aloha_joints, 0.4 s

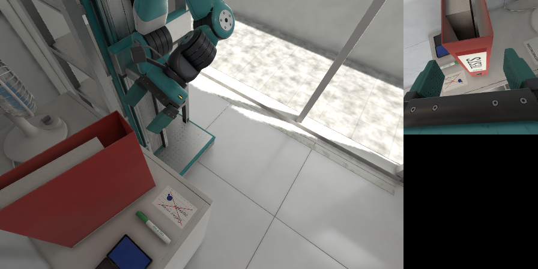R joints 7 11 135 66 21 -119, 467 -360 310, -18 -84 -51, -98 21 0, 94. Torso joints 666. Camera 758 -535 693, -32 46 -83, 79 61 3
[0.115, 0.184, 2.353, 1.158, 0.364, -2.074, 1.00, 0.666]

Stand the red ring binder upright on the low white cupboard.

[0.014, 0.081, 2.268, 1.193, 0.565, -2.185, 1.00, 0.666]
